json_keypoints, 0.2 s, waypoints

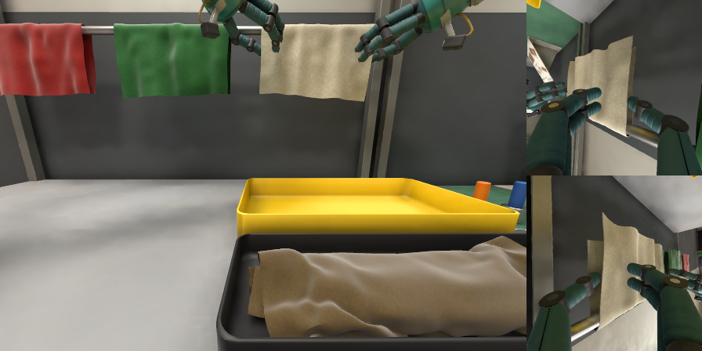R 648 -230 305, 65 65 -39, -71 71 0, 36, tips 0 -27 145, 12 26 146, -12 26 146. L 643 -5 322, 64 -66 -39, 72 70 1, 36, tips 0 27 146, 12 -26 147, -12 -26 147. Base. Head 0 13. Camera 194 0 136, 98 0 -22, 0 -100 0
{"right": {"points": [569.5, -307.8, 351.8, 667.4, -249.4, 304.9, 627.6, -209.6, 305.0], "thumb": [0.0, -27.3, 145.4], "index": [11.5, 25.9, 146.5], "middle": [-11.5, 26.2, 146.5]}, "left": {"points": [565.2, 73.7, 368.8, 662.6, 14.3, 322.0, 622.6, -24.7, 321.7], "thumb": [0.0, 27.0, 145.7], "index": [11.5, -25.9, 146.7], "middle": [-11.5, -26.1, 146.8]}, "base": [0.0, 0.0, 0.000], "head": [0.001, 0.219]}

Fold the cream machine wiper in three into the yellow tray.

{"right": {"points": [569.3, -297.0, 351.6, 667.3, -238.9, 304.6, 627.7, -199.1, 304.8], "thumb": [0.0, -27.4, 145.3], "index": [11.5, 25.5, 146.4], "middle": [-11.5, 26.2, 146.4]}, "left": {"points": [565.1, 63.0, 368.5, 662.7, 3.9, 321.8, 622.6, -35.3, 321.5], "index": [11.5, -25.9, 146.6], "middle": [-11.5, -25.5, 146.7]}, "head": [0.001, 0.221]}
